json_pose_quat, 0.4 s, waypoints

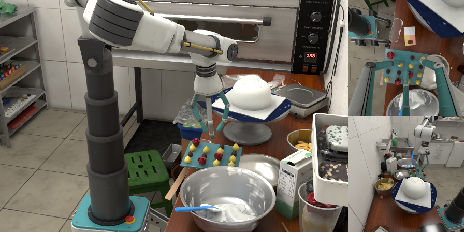R 422 -232 937, 10 9 -99, 89 -45 5, 30, tips 0 -22 199, 18 11 199, -18 11 199. Base. Camera 475 -1476 1628, -12 88 -46, 99 13 -1
{"arm": {"position": [0.422, -0.232, 0.937], "rotation": [0.012, -0.849, -0.524, -0.068], "gripper": 0.030, "thumb": [0.000, -0.022, 0.199], "index": [0.018, 0.011, 0.199], "middle": [-0.018, 0.011, 0.199]}, "base": [0.000, 0.000, 0.000]}

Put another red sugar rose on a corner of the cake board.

{"arm": {"position": [0.399, -0.314, 0.919], "rotation": [0.000, -0.873, -0.489, -0.002], "gripper": 0.034, "thumb": [0.000, -0.023, 0.199], "index": [0.020, 0.012, 0.199], "middle": [-0.020, 0.012, 0.199]}}
